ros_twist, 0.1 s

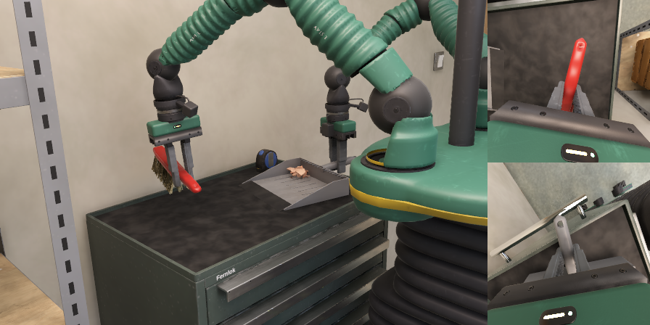R 447 -139 41, -1 -2 -100, -96 29 0, 22. L 505 371 123, -3 -9 -100, 28 95 -9, 21. Base. Camera -398 1002 474, 71 -65 -28, -68 -73 -4

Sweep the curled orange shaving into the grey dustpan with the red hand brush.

right_twist: {linear: {x: 0.000, y: 0.000, z: 0.000}, angular: {x: 0.00, y: 0.00, z: 0.00}}
right_gripper: {position: 0.000}
left_twist: {linear: {x: 0.000, y: 0.000, z: 0.000}, angular: {x: 0.00, y: 0.00, z: 0.00}}
left_gripper: {position: 0.000}
cmd_vel: {linear: {x: 0.000, y: 0.000}, angular: {z: 0.00}}
